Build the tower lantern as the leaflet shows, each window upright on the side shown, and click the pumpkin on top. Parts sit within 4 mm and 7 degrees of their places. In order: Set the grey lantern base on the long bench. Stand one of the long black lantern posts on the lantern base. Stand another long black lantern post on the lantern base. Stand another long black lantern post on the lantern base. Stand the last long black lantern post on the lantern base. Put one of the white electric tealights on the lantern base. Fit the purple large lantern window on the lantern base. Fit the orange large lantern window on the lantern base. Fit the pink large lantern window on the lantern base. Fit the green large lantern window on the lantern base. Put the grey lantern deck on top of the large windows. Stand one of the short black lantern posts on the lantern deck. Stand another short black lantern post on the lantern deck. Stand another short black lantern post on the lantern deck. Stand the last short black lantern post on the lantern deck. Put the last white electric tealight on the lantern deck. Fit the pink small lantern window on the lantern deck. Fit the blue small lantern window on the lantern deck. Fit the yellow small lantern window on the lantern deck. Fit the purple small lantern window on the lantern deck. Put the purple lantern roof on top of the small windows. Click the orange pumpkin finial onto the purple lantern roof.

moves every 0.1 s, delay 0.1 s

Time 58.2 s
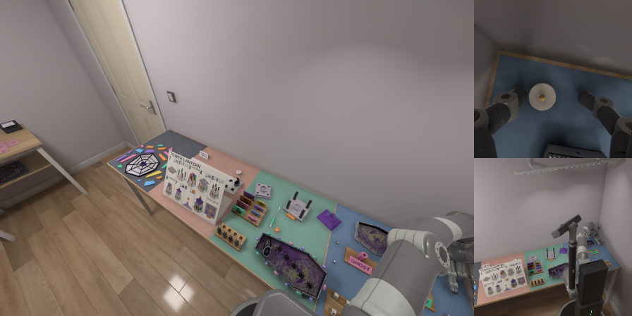C541 R743715310537591479458496409067t500453676i530622659m500544678r470623658e626628295 E533542

Rt500505500m500495500
Rt500505500m500495500
Rt500505500m500495500
Rt500505500m500495500
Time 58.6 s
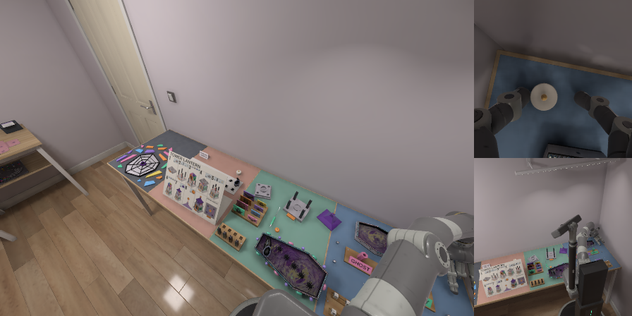C542 R743715310537591479458496409058t500458676i530622659m500539678r470623658e626628295 E533542

Rt500505500m500495500
Rt500505500m500495500
Rt500505500m500494500
Rt500505500m500494500
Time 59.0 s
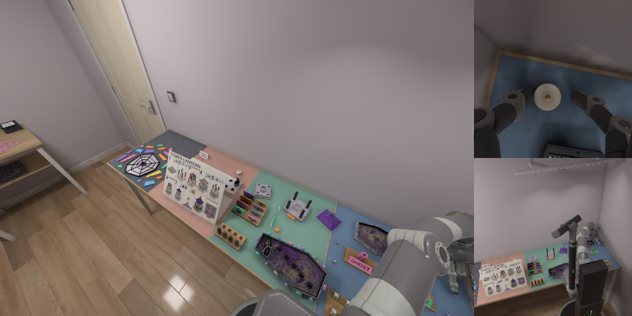C542 R743715310537591479458496409047t500463676i530622659m500533678r470623658e626628295 E533542

Rt500505500m500494500
Rt500506500m500494500
Rt500506500m500494500
Rt500506500m500494500
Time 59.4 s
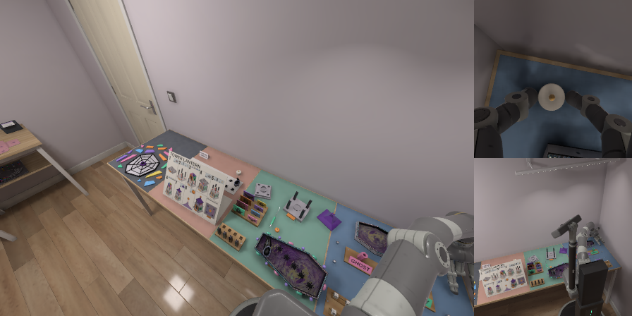C542 R743715310537591479458496409035t500468676i530622659m500526678r470623658e626628295 E533542

Rt500501499m500498499
Rt500504498i500501499m500493497r500500499
Rt500508497i500497503m500487495r500496503
Rt500510497i500493506m500485495r500492506
Ri500491507r500492506
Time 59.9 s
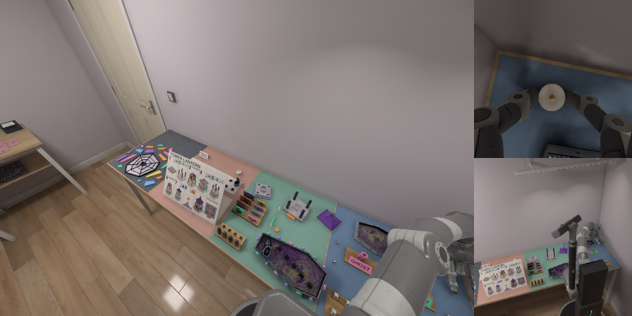C542 R743715310537591479458496409032t500470675i530621661m500525678r470618663e626628295 E533542

Ri500491507r500495504
Ri500493505r500498501
Ri500494504
Rr500500499
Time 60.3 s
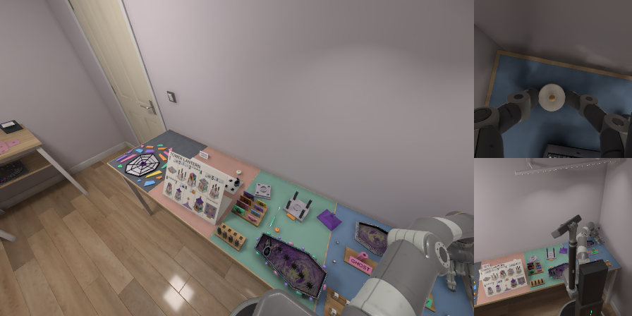C542 R743715310537591479458496409031t500470675i530611668m500524678r470607671e626628295 E533542

R500498500i500496502r500502499
R499491500i500496502
R497481501i500495503
R488469506500499500500i500494503
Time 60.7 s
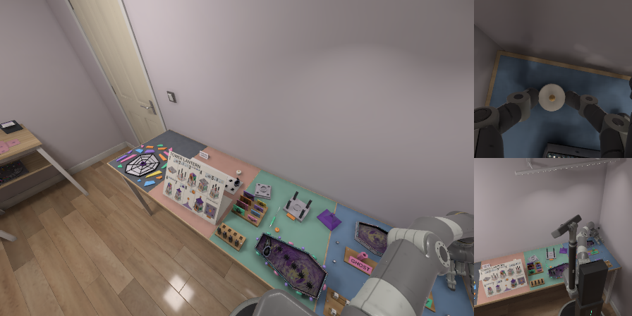C542 R742712309537591479458496409031t500470675i530605671m500524678r470606672e625624296 E533542

R478461509500497500500
R467462514500495500500
R459469517499493501500i500496502
R453475521499491501500
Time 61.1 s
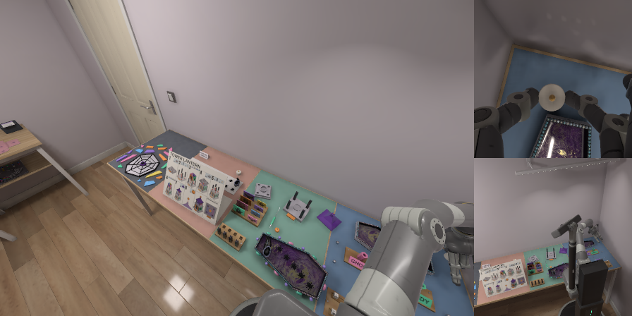C541 R732697314538591482464497407031t500470675i530600674m500524678r470607671e611603307 E533542

R446480524499489500500
R441485526499487500500
R439489527499487501500
R440493527499486501500
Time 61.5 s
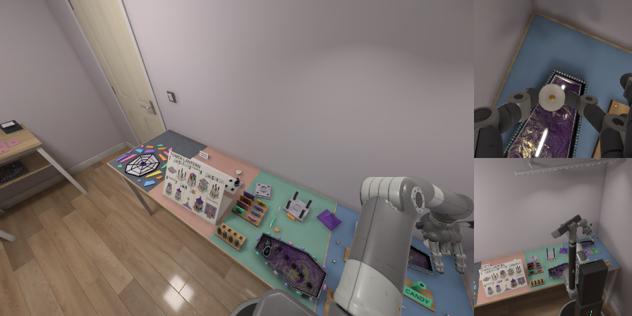C542 R708689325542590489481496402031t500470675i530597676m500524678r470607671e588584313 E533542

R441496527500486501500
R440497527500486501500
R440498527499486501500
R441498527499486501500
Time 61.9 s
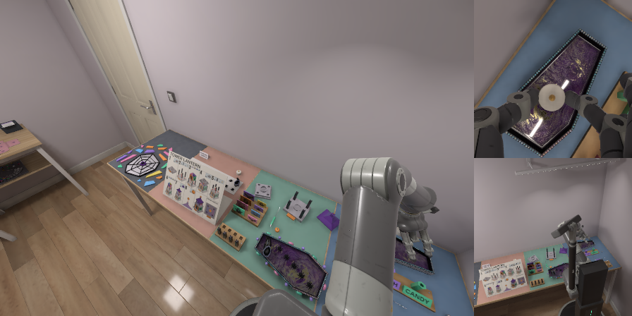C541 R681687337543590498503496400031t500470675i530597676m500524678r470607671e569571312 E533542

R441498527500486501500
R441497526500486500500
R441497527500486500500
R440498527500486501500
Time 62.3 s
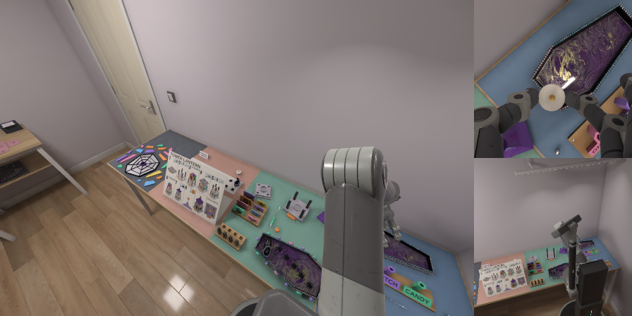C541 R654686350542590507525496403031t500470675i530597676m500524678r470607671e553562308 E533542

R441498527499485501500
R442498527499485501500
R441499527500486501500e476490489
R441501527500486500500e477493490
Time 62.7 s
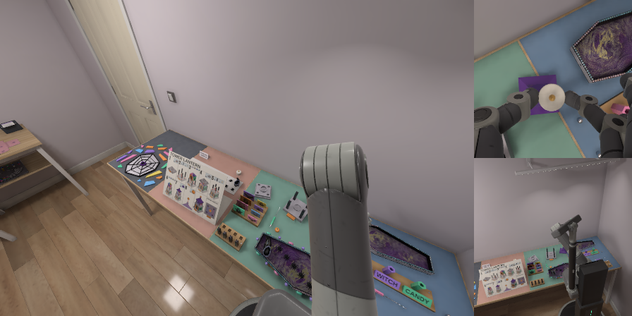C542 R627685362539591516547495412031t500470675i530597676m500524678r470607671e540557303 E533542

R442505527500486500500e477497493
R443512527500486501500
R445519526500486501500
R454529521501489500500
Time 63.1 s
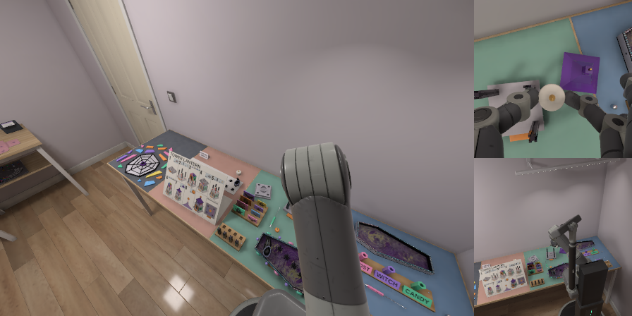C542 R601689374535591524565495424031t500470675i530597676m500524678r470607671e531559302 E533542

R466539515501492500500
R480539509500495501500
R493529503500498501500
R499517500
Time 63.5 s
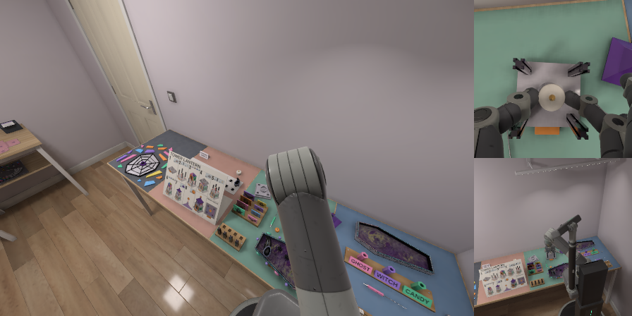C542 R588704380532591527572495431031t500470675i530597676m500524678r470607671e529567309 E533542

hold
hold
hold
hold
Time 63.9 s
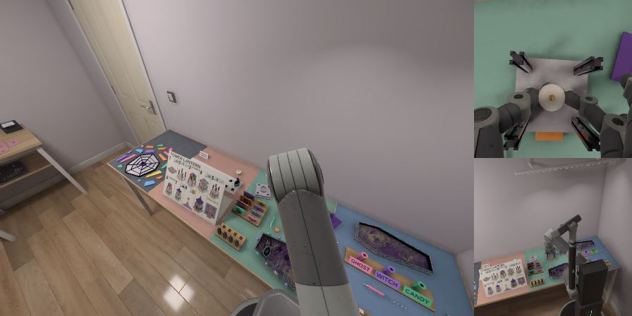C542 R588707380532591528572496431031t500470675i530597676m500524678r470607671e530568310 E533542

hold
R500500500
R501501499
R501503499
R501505499
R501505500
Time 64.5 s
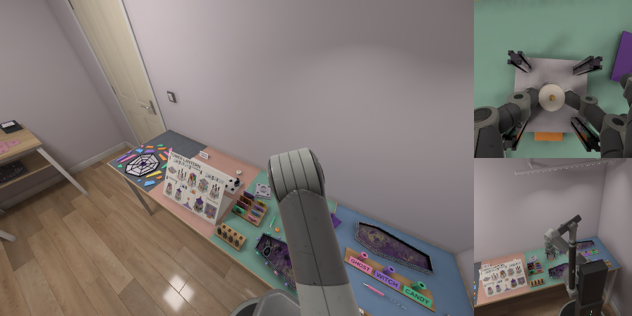C542 R588708380532591528573496431031t500470675i530597676m500524678r470607671e530568311 E533542

R501505500
R500505500
hold
hold
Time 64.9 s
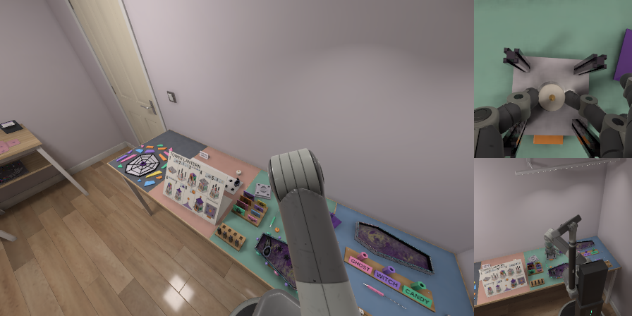C542 R588710380532591528573496431031t500470675i530597676m500524678r470607671e530569312 E533542

hold
Rt500506499i500499500m500492498
R500501500t500501500i500499500m500499500
R500500500t500499500i500501500m500501500r500501500
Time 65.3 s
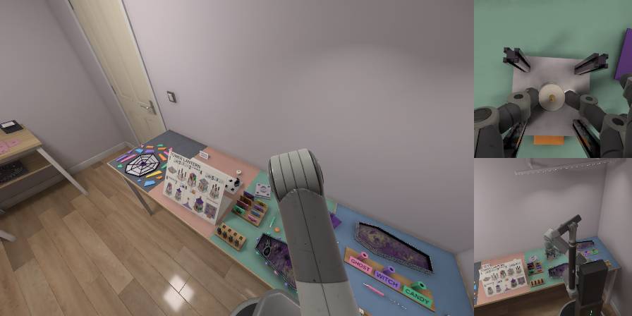C542 R588710380532591528572496431032t500470676i530596676m500525678r470607671e531569312 E533542

Rt500497500i500501500m500502500
R501499500t500496500m500503500
Rt500493500i500505497m500508500r500504498
R500499499i500515491m500508500r500510493
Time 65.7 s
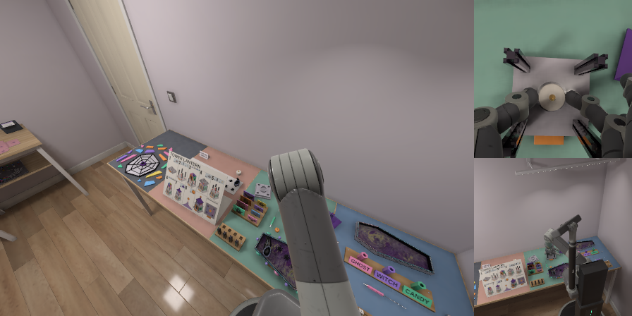C542 R588710380532591528572496431040t500466676i530598675m500529678r470608670e531569312 E533542

R500497499t500497500i500516490r500513490
R500486500i500516489r500511491
R498474501t500504500i500516488m500495500r500510492
R490463503499505501500t500512500m500488500
